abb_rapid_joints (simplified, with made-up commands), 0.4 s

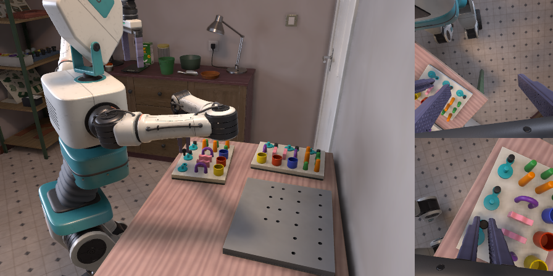R joints 98 42 -99 128 -97 66 27, 379 -62 900, 17 30 -94, 87 -49 0, 16. L joints 160 42 -114 101 143 -107 56, 309 209 1213, 0 0 -100, 0 100 0, 128. Torso joints 320. Camera -212 -1112 1555, 50 74 -45, 83 -56 0
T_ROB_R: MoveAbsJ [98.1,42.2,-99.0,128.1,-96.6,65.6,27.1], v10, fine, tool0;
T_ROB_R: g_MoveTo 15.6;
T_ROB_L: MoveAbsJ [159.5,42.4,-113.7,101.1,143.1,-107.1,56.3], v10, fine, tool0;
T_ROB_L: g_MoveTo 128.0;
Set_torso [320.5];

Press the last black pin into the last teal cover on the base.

T_ROB_R: MoveAbsJ [93.8,41.4,-102.4,127.5,-103.3,62.2,28.1], v100, fine, tool0;
T_ROB_R: g_MoveTo 0.3;
T_ROB_L: MoveAbsJ [159.3,42.8,-113.8,102.0,142.9,-106.5,56.5], v10, fine, tool0;
Set_torso [325.0];
